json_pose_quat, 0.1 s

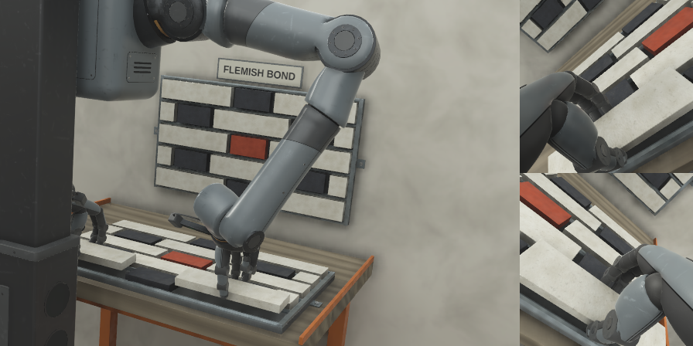R 138 -319 45, 10 1 -100, 99 -3 10, 49, tips 17 14 124, 26 79 125, 6 79 125, -14 43 56. L 151 39 46, 10 1 -100, -99 3 -10, 49, tips 17 -14 124, 26 -79 125, 6 -79 125, -14 -43 56. Base. Camera -889 -742 489, 92 35 -19, 37 -92 10
{"right": {"position": [0.138, -0.319, 0.045], "rotation": [0.031, 0.717, 0.695, 0.037], "gripper": 0.049, "thumb": [0.017, 0.014, 0.124], "index": [0.026, 0.079, 0.125], "middle": [0.006, 0.079, 0.125], "ring": [-0.014, 0.043, 0.056]}, "left": {"position": [0.151, 0.039, 0.046], "rotation": [0.038, -0.696, 0.716, -0.033], "gripper": 0.049, "thumb": [0.017, -0.014, 0.124], "index": [0.026, -0.079, 0.125], "middle": [0.006, -0.079, 0.125], "ring": [-0.014, -0.043, 0.056]}, "base": [0.000, 0.000, 0.000]}

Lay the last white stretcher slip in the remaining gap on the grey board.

{"right": {"position": [0.138, -0.319, 0.035], "rotation": [0.028, 0.717, 0.695, 0.041], "gripper": 0.034, "thumb": [0.018, 0.034, 0.121], "index": [0.025, 0.069, 0.124], "middle": [0.006, 0.070, 0.123], "ring": [-0.013, 0.042, 0.057]}, "left": {"position": [0.151, 0.038, 0.036], "rotation": [0.038, -0.696, 0.716, -0.030], "gripper": 0.033, "thumb": [0.019, -0.036, 0.120], "index": [0.025, -0.069, 0.124], "middle": [0.006, -0.068, 0.122], "ring": [-0.013, -0.043, 0.056]}}
